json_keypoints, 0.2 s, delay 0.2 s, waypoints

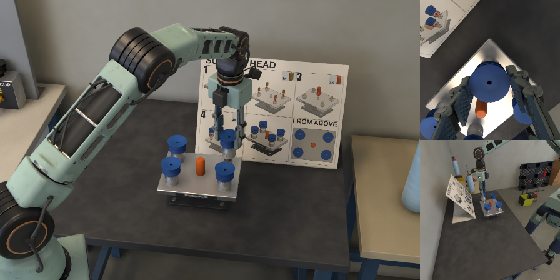R 375 -503 994, -1 0 -100, -80 -60 1, 49. Base. Camera -705 -160 1930, 74 -20 -64, -26 -97 0
{"arm": {"points": [376.0, -502.4, 1114.3, 403.0, -481.7, 994.1, 347.7, -523.4, 994.4]}, "base": [0.0, 0.0, 0.000]}

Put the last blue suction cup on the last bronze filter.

{"arm": {"points": [375.4, -499.3, 1107.3, 398.8, -481.6, 987.2, 350.8, -517.7, 987.5]}, "base": [0.0, -0.4, 0.000]}
